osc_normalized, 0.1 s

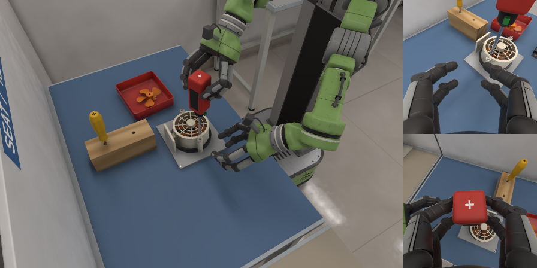R 575 198 262, 65 25 -72, 37 -93 1, 35, tips 18 -26 146, 18 25 146, -18 26 146, -18 -25 145. L 558 297 130, 54 -57 -62, -73 -68 0, 42, tips 19 29 147, 18 -29 146, -18 -29 146, -18 29 147. Base. Camera 818 650 747, -30 -54 -79, -88 48 1

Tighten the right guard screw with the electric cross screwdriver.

[-0.002, -0.105, 0.007, -0.003, 0.001, -0.033, 0.68, 0.000, 0.000, 0.000, 0.000, 0.000, 0.000, 0.000, 0.000, 0.000, 0.000, 0.000, 0.000, 0.000, 0.000, 0.000, 0.000, 0.000, 0.000, 0.33, 0.000, 0.000, 0.000, 0.000, 0.000, 0.000, 0.000, 0.000, 0.000, 0.000, 0.000, 0.000, 0.000, 0.000, 0.000]
